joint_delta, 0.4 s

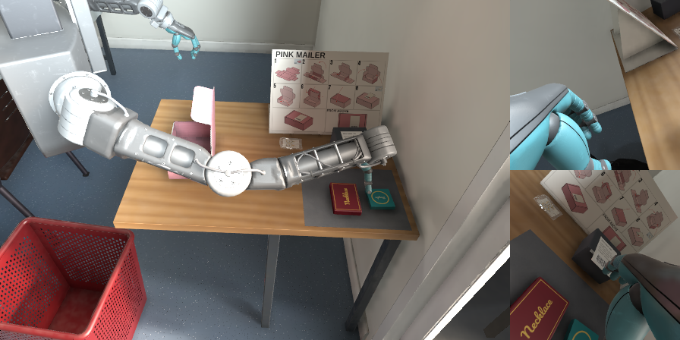R joints 61 42 -33 44 81 -74 -78, 696 -476 127, 21 -13 -97, 51 86 0, 96, tips 15 -31 111, 21 125 112, 4 126 113, -12 126 109. L joints 29 86 -29 133 67 -63 37, 452 304 188, -1 0 -100, -98 22 1, 36, tips 15 -22 124, 21 -72 126, 4 -72 125, -13 -72 122. Torso joints 295. Base. Camera 48 -978 861, 35 62 -70, 88 -47 2

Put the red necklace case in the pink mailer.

R496502502506501501501500t500500500i500500499m500500500r500501500 L499502500501500501501499t500501500i500500500m500499500r500500500 B497502498
